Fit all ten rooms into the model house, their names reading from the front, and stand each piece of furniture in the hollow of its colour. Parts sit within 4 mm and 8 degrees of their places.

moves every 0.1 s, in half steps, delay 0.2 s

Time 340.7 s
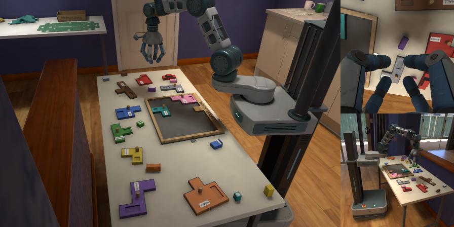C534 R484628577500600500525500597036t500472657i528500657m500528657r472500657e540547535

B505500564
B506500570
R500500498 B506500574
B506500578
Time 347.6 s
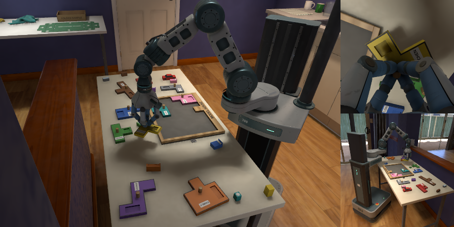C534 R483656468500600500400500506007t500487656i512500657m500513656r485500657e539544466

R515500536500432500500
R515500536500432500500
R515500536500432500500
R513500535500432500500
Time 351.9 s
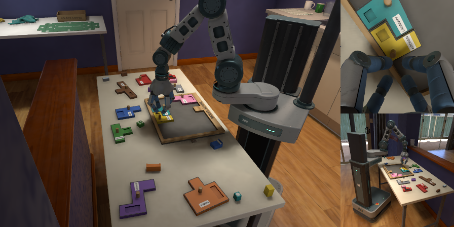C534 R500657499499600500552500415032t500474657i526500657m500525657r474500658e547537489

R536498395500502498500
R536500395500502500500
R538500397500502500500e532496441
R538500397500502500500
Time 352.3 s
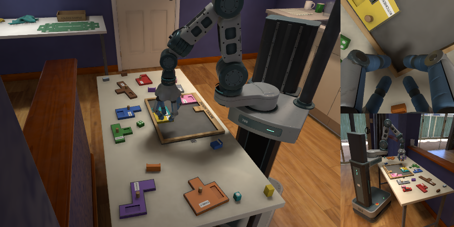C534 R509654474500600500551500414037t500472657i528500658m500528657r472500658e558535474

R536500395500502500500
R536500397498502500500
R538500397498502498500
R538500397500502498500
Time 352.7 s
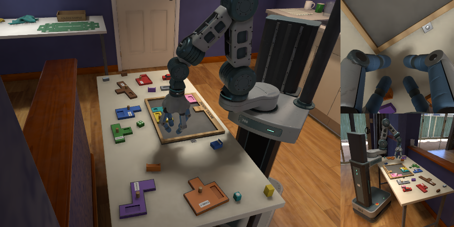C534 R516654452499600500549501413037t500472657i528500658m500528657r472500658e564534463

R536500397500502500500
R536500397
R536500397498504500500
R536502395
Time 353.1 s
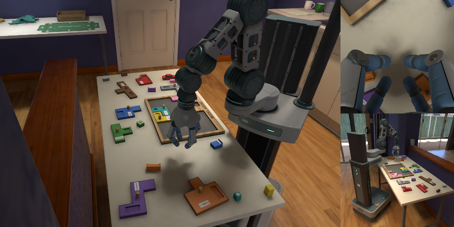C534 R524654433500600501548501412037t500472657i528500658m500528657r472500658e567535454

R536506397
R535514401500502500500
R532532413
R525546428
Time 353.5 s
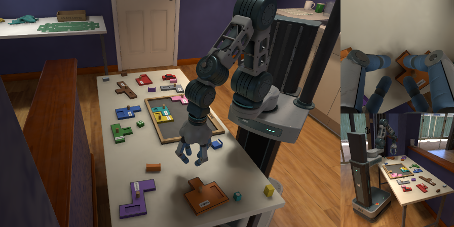C534 R532655408500600500546500411037t500472657i528500658m500528657r472500658e569537439

R514548455
R508538481
R502522496
hold
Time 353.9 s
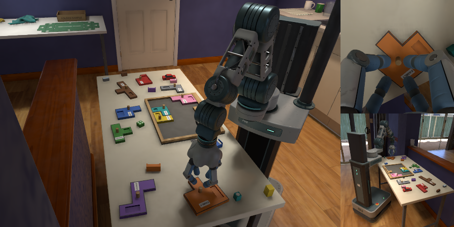C534 R537664395500600501545501411037t500472657i528500658m500528657r472500658e566542428

hold
hold
hold
R498508502
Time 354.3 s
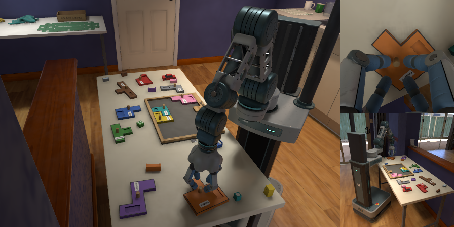C534 R537665395500600500545500411037t500472657i528500658m500528657r472500658e565542427

R498518502t500505500i495500500m500495500r506500500
R498528500
R498534500t500505500i495500500m500495500r506500500
R500530500t500505500i494500500m500495500r506500500
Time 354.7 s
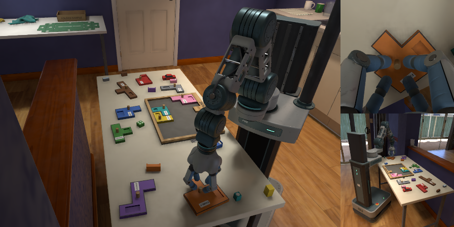C534 R537668395500600500545500411032t500475658i526500658m500526657r474500658e564543426

R500522500t500505500i495500500m500495500r506500500
R500512500t500505500i494500500m500495500r506500500
Rt500505500i494500500m500495500r506500500
Rt500505500i494500500m500495500r506500500
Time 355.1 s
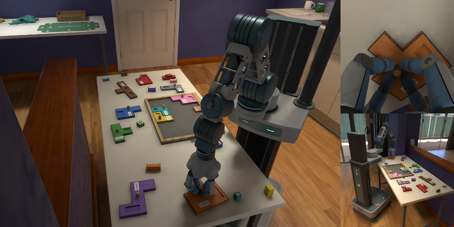C534 R537674395500600500545500411019t500482658i519500658m500519657r482500658e561546423

Rt500505500i494500500m500495500r506500500
Rt500501500i499500499m500495500r501500499
Rt500504497i492500496m500495497r508500496
Rt500512493i480500488m500483490r520500488
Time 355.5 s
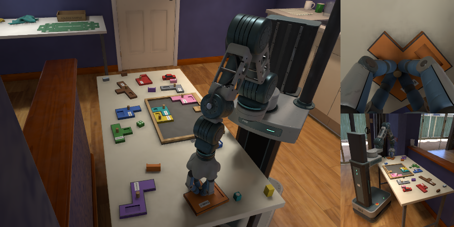C534 R537674395500600500545500411011t500485658i515500659m500515658r486500659e561546423

Rt500520488i470500480m500473481r530500480
R500498500t500521487i467500477m500470479r533500477
R500484500
R500468502
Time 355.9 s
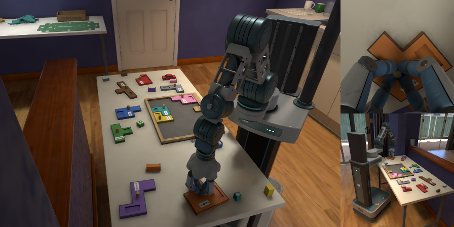C534 R537674395500600500545500411007t500487657i514500657m500513657r487500657e561546423

R499444512t500520488
R495428528500504500500
R487432555500518500500
R480450581500532500500
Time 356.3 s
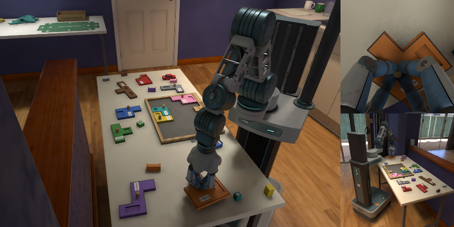C534 R536663398500600500544500410007t500487656i514500657m500513657r488500657e566541430

R477472596500546498500
R476486602500558498500
R476496604500564500500
R476500604500564500500
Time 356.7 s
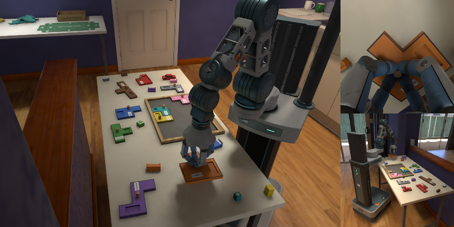C534 R532656417500600500514500401007t500487656i514500657m500513657r488500657e569536445

R476500604502562500500e501496536
R476500604502562500500e502498524
R476500602502562500500e500500518
R476498602500564500500e495502516
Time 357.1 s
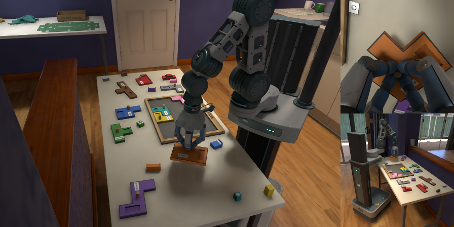C534 R526656439500600500468500405007t500487656i514500657m500513657r488500657e570534453

R476498604500564500500e489504515
R476500604502562500500e482506518
R478502604502562498500e476510524
R476504604500562500500e471510533
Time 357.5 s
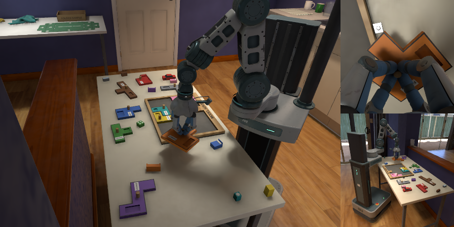C534 R522656458500600499433499426007t500487656i514500657m500513657r488500657e569535456

R476512602500558500500
R479522594502550500500
R483536571502532500500
R490544545
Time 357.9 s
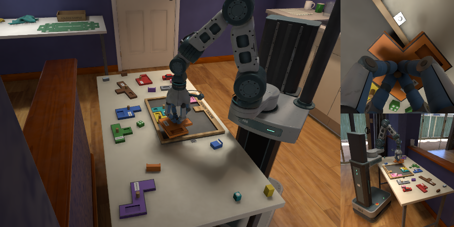C534 R516659482500600499406500465007t500487656i514500657m500513657r488500657e559538466

R494542522
R497532508
R500516500
hold
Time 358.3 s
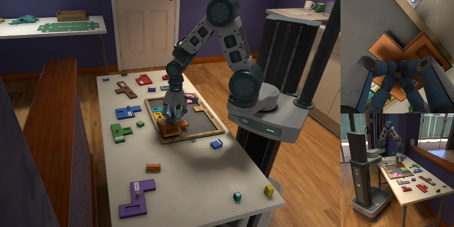C534 R515667489500600500404500471007t500487656i514500657m500513657r488500657e552541472

hold
R500506500500502502500
R500512500
R502516500498500502500
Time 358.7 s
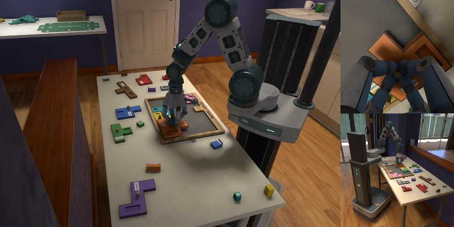C534 R515668489500600500404500471007t500487656i514500657m500513657r488500657e550542473

R502516500
R500512500
R498508498
hold
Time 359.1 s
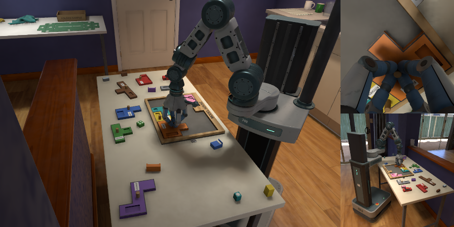C534 R515672489499600499404499471007t500487656i514500657m500513657r488500657e548543474

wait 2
Rt500510495i482500490m500484491r517500490
R502498500t500501500i501500500m500501500r501500500
Rt500498500i502500500m500502500r498500500
R500494500t500496500i504500500m500504500r496500500
R500482500t500490499i509500499m500509499r489500499
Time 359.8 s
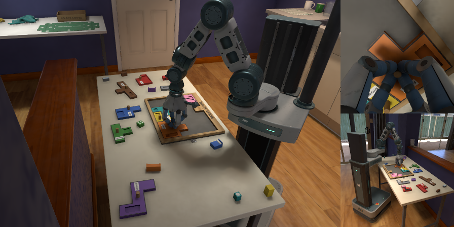C534 R515672489499600499404499471010t500486657i515500658m500515657r486500658e547544474

R498464498t500498500i502500499m500502500r497500499
R495442487t500491501i509500500m500509501r490500500
R491426471500502500500
R481434442500504500500
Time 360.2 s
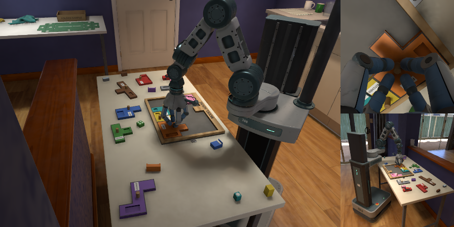C534 R515667488499600499404499471022t500480657i521500657m500521657r479500657e553540471

R472454417500508498500t500497500m500503500
R465474402500510498500
R465488396500510500500
R466498394500510500500
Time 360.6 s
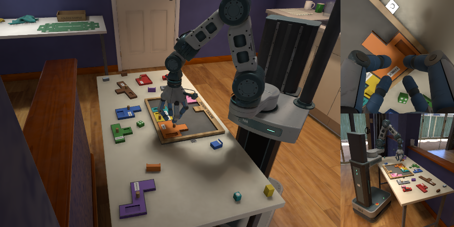C534 R511655477499600499403499474036t500473658i527500658m500527658r473500658e560537463

R463500396500512500500
R463500396500512500500
R465500396498510500500
R465500396498510500500
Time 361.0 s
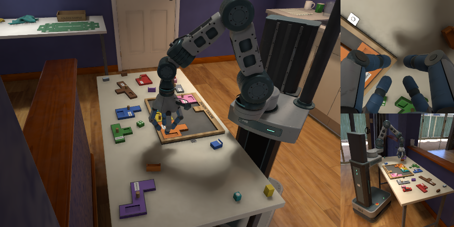C534 R504653455500600500402500482037t500472658i528500658m500528658r472500658e557540454

R465500396500510500500
R465500396500510502500
R466500394498510502500
R463500396498512500500
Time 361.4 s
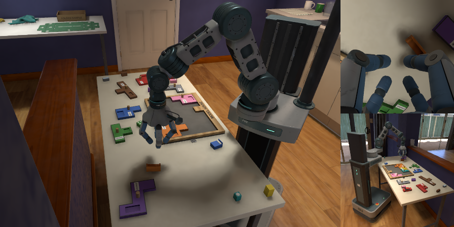C534 R497653433500600500401500490037t500472658i528500658m500528658r472500658e552544445

R463502398500512500500
R465508398500510502500
R467516399498510502500
R470532411498508500500
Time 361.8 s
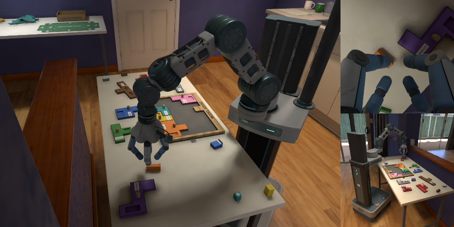C534 R488654408500600501400500499037t500472658i528500658m500528658r472500658e545554431

R474546429498506500500
R484548456
R492540481
R496522498
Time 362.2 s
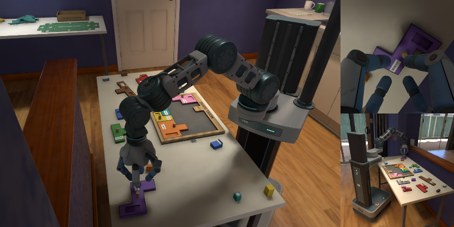C534 R483660392501600501400501505037t500472658i528500658m500528658r472500658e539563424

R498508502
hold
hold
R500508502
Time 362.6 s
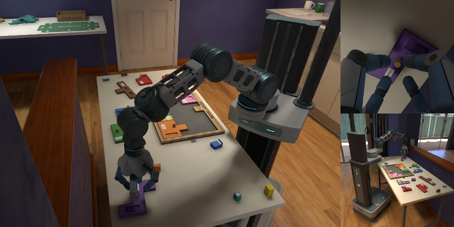C534 R482665389500600500400500505037t500472658i528500658m500528658r472500658e537567423

R500518502t500505500i494500500m500494500r506500500
R498530500
R498534500t500505500m500494500r506500500
R500530500t500505500i494500500m500494500r506500500
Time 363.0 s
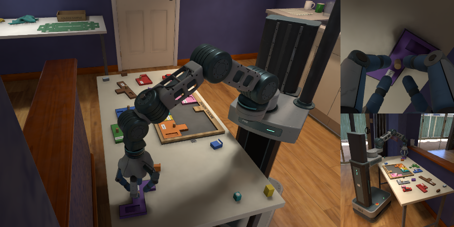C534 R482668389500600500400500505032t500474658i525500658m500525658r475500658e537568423

R500522500t500505500i494500500m500494500r506500500
R500512500t500505500i494500500m500494500r506500500
R500506500t500505500i494500500m500494500r506500500
Rt500505500i494500500m500494500r506500500
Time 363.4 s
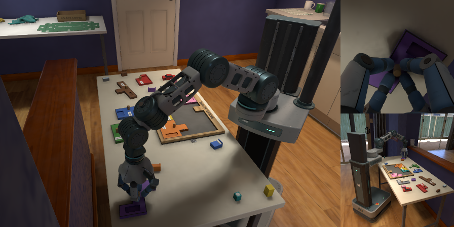C534 R482674389500600500400500505017t500481658i518500658m500517658r483500658e535572422

Rt500506500i497500500m500494500r506500500
Rt500504498i493500497m500493497r507500497
Rt500512493i481500488m500481488r519500488
Rt500519487i470500479m500471479r530500479
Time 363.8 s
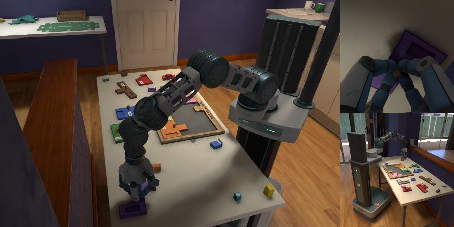C534 R482674389500600500400500505010t500485659i515500659m500514659r486500659e535572422

Rt500521487i468500477m500469477r532500477
R500496500
R500482500t500520488
R502462502
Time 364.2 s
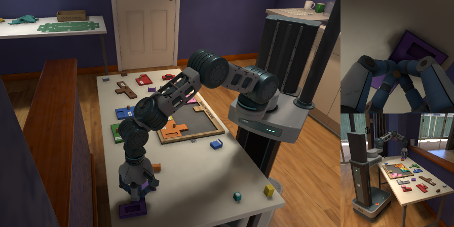C534 R482674389500600500400500505007t500486657i513500657m500512657r487500658e535572422

R507438515
R515424532
R531434559
R545454582e551436539
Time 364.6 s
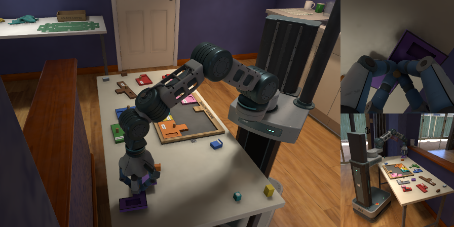C534 R483665391500600500400500505007t500486657i513500657m500512657r487500658e537567423

R551476595502498500500e552442541
R555488600502496500500
R553498601
R553500601502498498500
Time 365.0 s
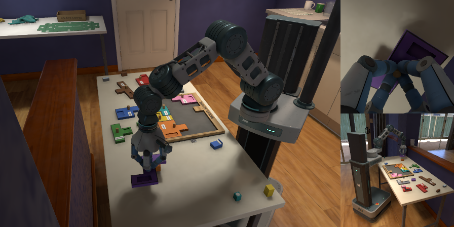C534 R492656408499600499400499504007t500486657i513500657m500512657r487500658e547553431

R555500600
R553498599500498498500
R553498601500498498500
R553500601502496498500
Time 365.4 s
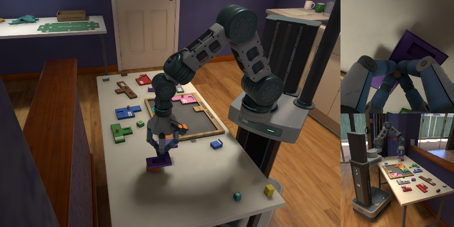C534 R504656430499600500400499502007t500486657i513500657m500512657r487500658e556544441

R553500599
R553500599
R553500599500498500500
R553500599
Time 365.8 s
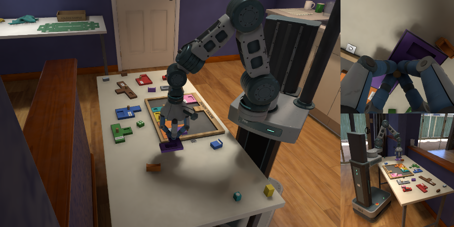C534 R516656454500600500400500500007t500486657i513500657m500512657r487500658e565537453

R553500599500498498500e528496523
R551502599502496498500e522504518
R553510597e514508523
R548520593e503508532
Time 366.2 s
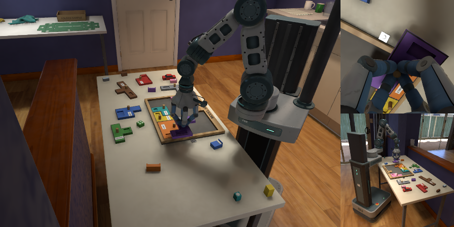C534 R527656475500600499400500498007t500486657i513500657m500512657r487500658e571536459

R539536574e491518537
R527546551e480522538
R514544525
R503534508
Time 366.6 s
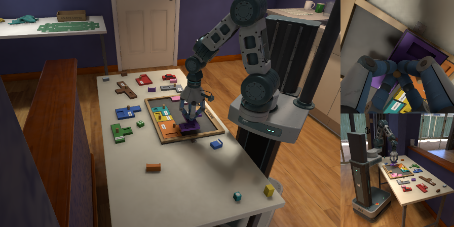C534 R535663491500600500400500497007t500486657i513500657m500512657r487500658e569539466

R500518500
R500506498
R500500498500498500500
hold
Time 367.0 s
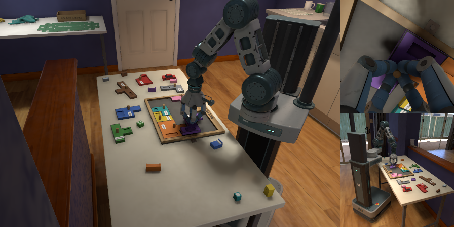C534 R536668492500600500400500497007t500486657i513500657m500512657r487500658e566541469

R500498500500500500500
R500500500
R498502500
R498504500
R500506502
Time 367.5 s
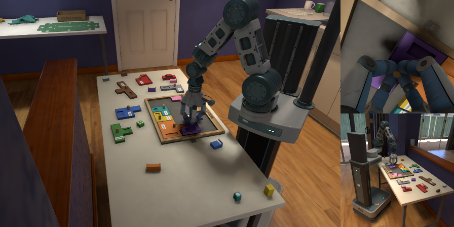C534 R536668492500600500400500497007t500486657i513500657m500512657r487500658e566541469

R500510502
R500514500
R500516500
R500512500
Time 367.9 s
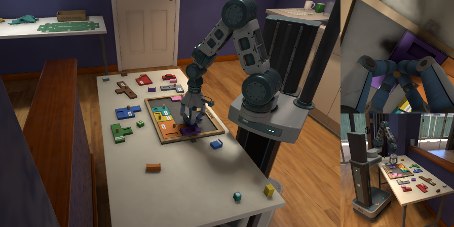C534 R536670493500600500400500497007t500486657i513500657m500512657r487500658e564543471

R500506500
R500502500t500519488i469500478m501470478r532500476
hold
hold
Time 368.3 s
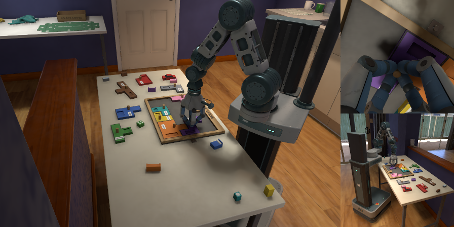C534 R536672492500600500400500497007t500486657i513500657m500512657r487500658e563543472

Rt500510495i483500491m500484491r517500490
R500498500t500500501i499500500m500501500r500500501
Rt500498500i502500500m500502500r498500500
R500494500t500496500i504500500m500504500r496500500
R500482500t500491499i509500499m500510499r489500499
R498468498t500498500i502500499m500503500r497500499
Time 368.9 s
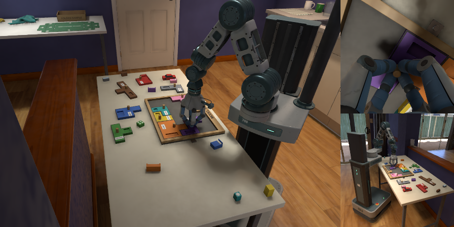C534 R536672493500600500400500497012t500484657i516500658m500515658r485500658e563543471

R490446497t500491500i510500500m500511500r490500500
R476428496500498500500t500494500m500508500r493500500
R446432493t500494500
R419450488500498500500
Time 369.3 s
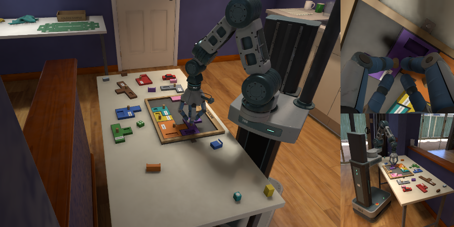C534 R534663492500600500400500497029t500476657i524500658m500523658r476500658e567540468

R401472487
R395488484500498500500
R393496484
R393500484500496502500
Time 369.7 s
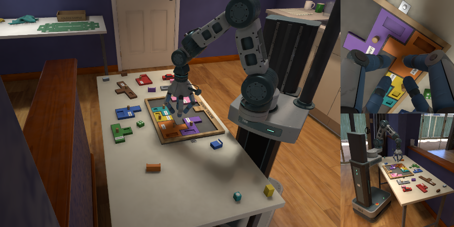C534 R514654489500600501400500495037t500472657i528500658m500528657r472500658e562540464

R395500484
R395500484498498502500
R395500484498498502500
R395500486500496502500
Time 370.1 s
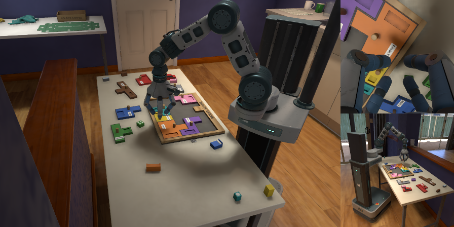C534 R492653485500600500400500493037t500472657i528500658m500528657r472500658e548547466

R395500484
R395502484500498500500
R395508484500498500500
R399518485500496502500
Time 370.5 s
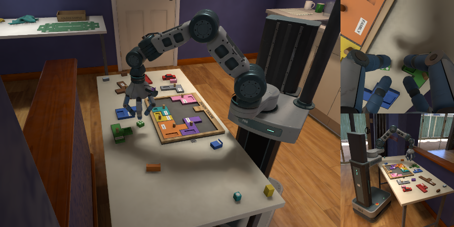C534 R472653482500600500400500491037t500472657i528500658m500528657r472500658e536553468

R411534486
R428546491
R456548496
R480538498
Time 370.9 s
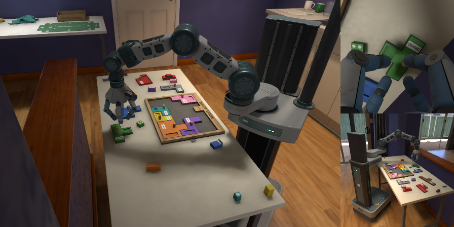C534 R451660479501600501401501490037t500472657i528500658m500528657r472500658e517569470

R496520500
hold
hold
R500500500
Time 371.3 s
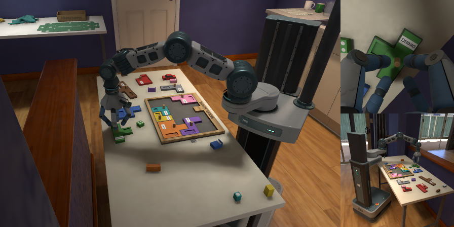C534 R448665479500600500401500490037t500472657i528500658m500528657r472500658e515573471

R500502500
R500510500
R500518500t500504500i494500500m500495500r506500500
R500528500
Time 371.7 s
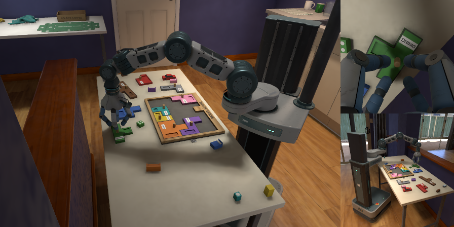C534 R448666479500600500401500490037t500472657i528500658m500528657r472500658e515573471

R500534500t500504500i494500500m500495500r506500500
R500530500t500504500i494500500m500495500r506500500
R500522500t500504500i494500500m500495500r506500500
R500512500t500504500i494500500m500495500r506500500
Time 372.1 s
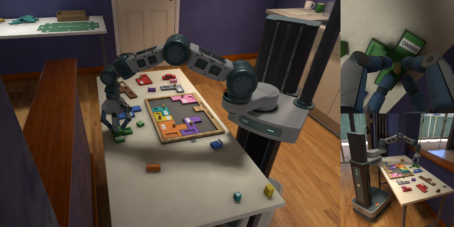C534 R448672479500600500401500490027t500477657i522500658m500523657r479500658e513576471

Rt500504500i494500499m500495500r506500499
Rt500504500i494500499m500495500r506500499
R500500500t500505500i494500500m500495500r506500500
Rt500505500i500500499m500495500r500500499
